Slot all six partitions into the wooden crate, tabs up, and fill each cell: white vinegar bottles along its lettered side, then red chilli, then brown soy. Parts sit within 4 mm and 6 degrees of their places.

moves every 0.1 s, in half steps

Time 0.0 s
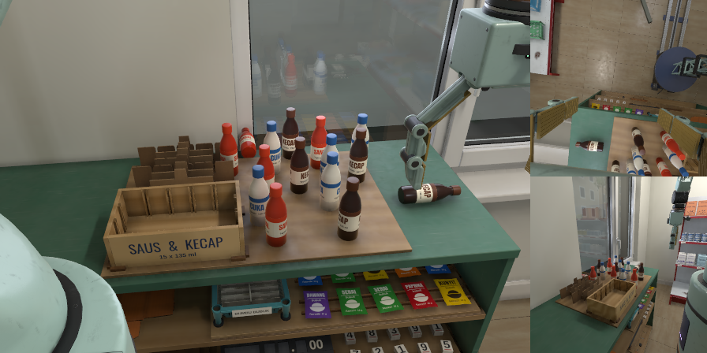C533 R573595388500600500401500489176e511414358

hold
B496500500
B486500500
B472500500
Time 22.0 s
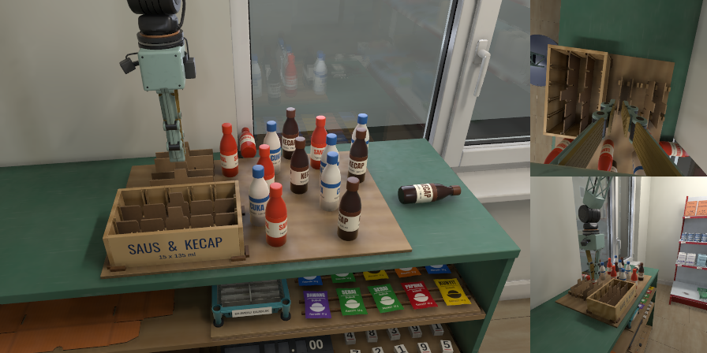C533 R443627468500600498490502599016e439447400

R500520500504500500500
R500508500
hold
hold
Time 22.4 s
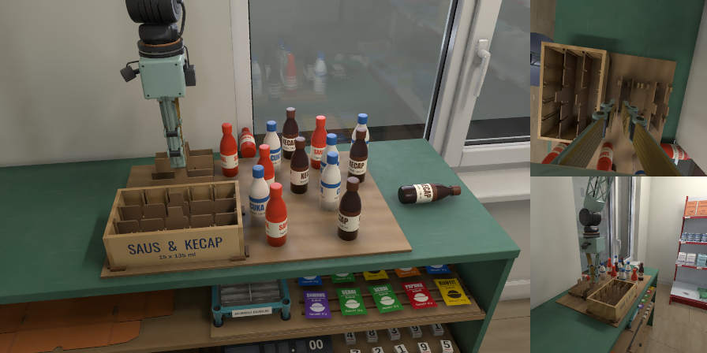C533 R443629468500600500490500599016e439448401

hold
R500514500
R500530500
R500542500
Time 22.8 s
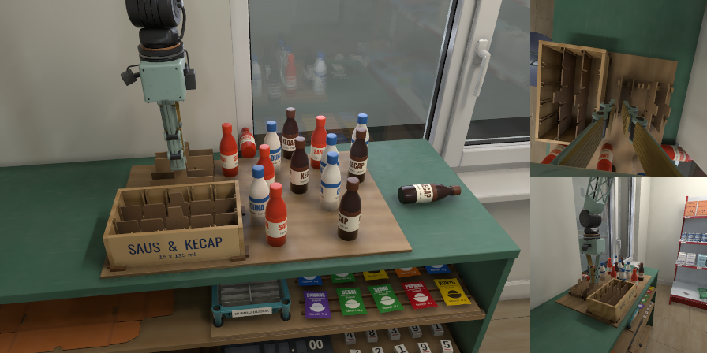C533 R443632468500600500490500599016e439450402

R500542500
R500536500
R500530500502500500484
R500516500
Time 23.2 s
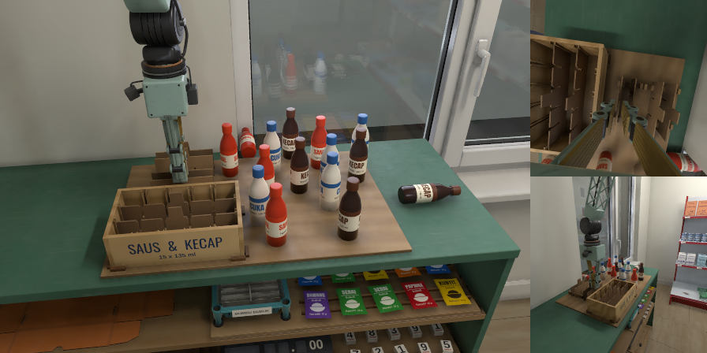C533 R443640468500600500490500599016e439456406

hold
hold
hold
hold
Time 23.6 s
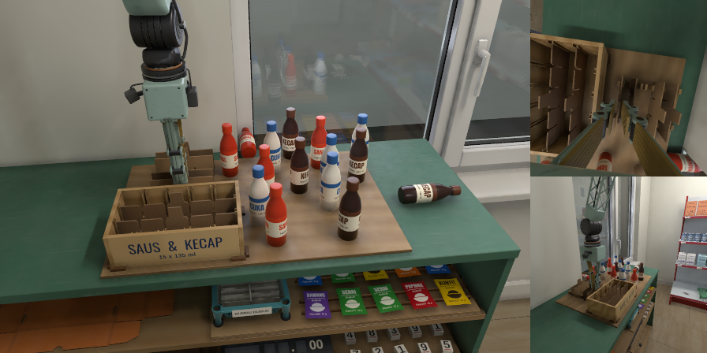C533 R443641468500600500490500599016e439456406

hold
hold
R500496500
R500478500
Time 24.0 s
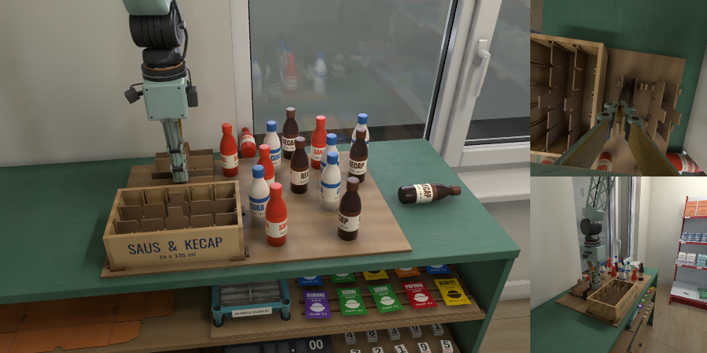C533 R443641468500600500490500599002e439456406

R500452498500498500500
R499414494500494500500
R495390486498486500500
R487382471498464498500
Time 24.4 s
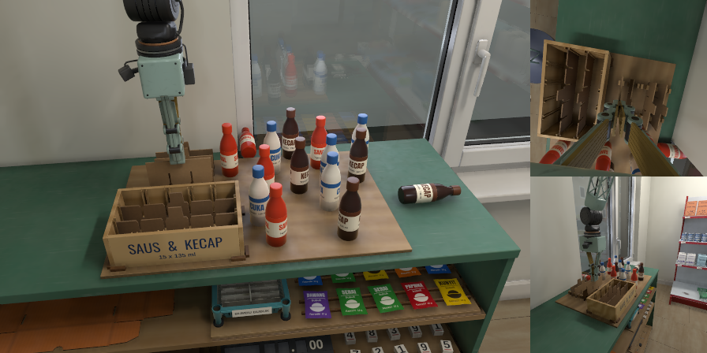C533 R443625467500600502485498599002e438444398

R481396454498444496500
R476420444499432494500
R476444440497428494500
R474466440497426494500
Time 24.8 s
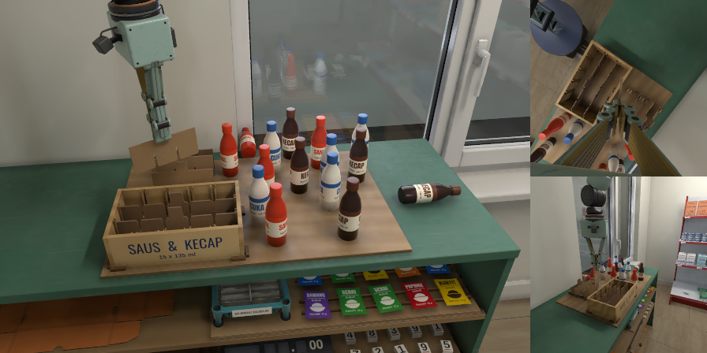C533 R438607456503600504443498582002e434428383

R474476440500426496500
R473484438500426498500
R475488438502426498500
R476498440502426498500
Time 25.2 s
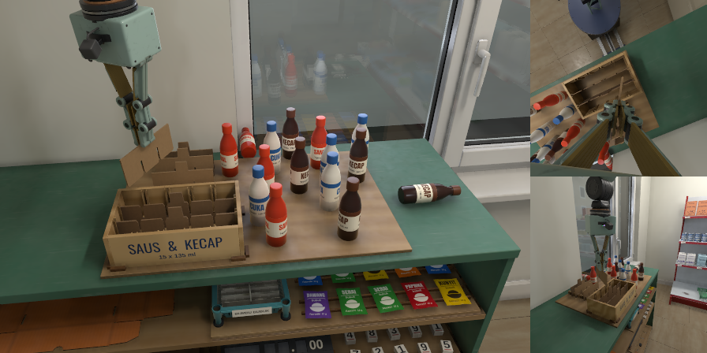C533 R433603444503600508408500540002e430419373

R476510440502430500500
R478534448500438500500
R484554459500450500500
R490560477500470500500
